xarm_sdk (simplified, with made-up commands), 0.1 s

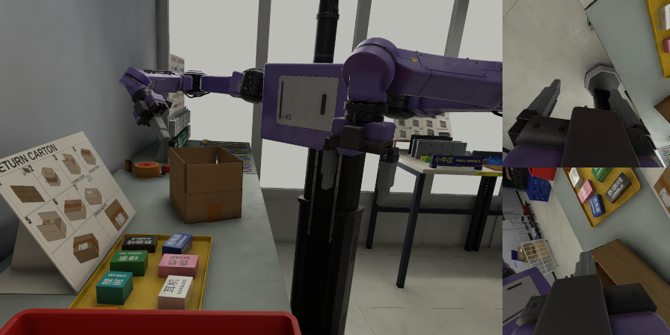R 421 -286 270, 0 71 -71, 26 -68 -68, 0. L 424 302 262, 0 0 -100, 0 -100 0, 94. Base. Camera 975 526 438, -74 -63 -25, -66 75 5
right.set_servo_cartesian([420.7, -285.8, 269.5, -136.1, -10.8, 10.8])
right.set_gripper_position(0)
left.set_servo_cartesian([423.8, 301.9, 261.7, 180.0, 0.1, -0.3])
left.set_gripper_position(850)
base.move(0.0, 0.0, 0.0)

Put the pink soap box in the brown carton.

right.set_servo_cartesian([420.4, -286.3, 269.5, -136.1, -10.8, 10.8])
left.set_servo_cartesian([423.9, 300.4, 262.1, 180.0, 0.1, -0.3])
base.move(0.0, 0.0, -6.8)
